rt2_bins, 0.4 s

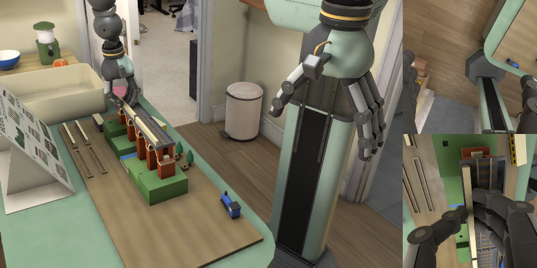R 394 -417 185, -10 4 -99, -94 34 10, 2, tips 0 -10 145, 23 10 146, 0 9 147, -23 10 146. L 563 253 444, 0 0 -100, 0 -100 0, 126, tips 0 76 145, 23 -74 147, 0 -74 147, -23 -74 147. Base. Camera 1055 432 729, -66 -54 -53, -65 76 2

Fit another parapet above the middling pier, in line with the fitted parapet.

0 128 128 128 128 128 128 248 128 111 136 128 137 132 128 139 132 128 137 132 128 128 128 128 128 128 0 128 128 128 128 128 128 128 128 128 128 128 128 128 128 128
